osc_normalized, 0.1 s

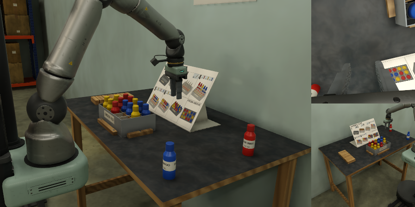R 544 29 197, 6 -1 -100, 16 99 0, 42. Base. Camera -97 -867 482, 50 82 -28, 86 -52 1

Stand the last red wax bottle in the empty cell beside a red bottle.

[0.086, -0.129, -0.004, -0.002, -0.002, -0.025, 0.24, 0.000, 0.000, 0.000]
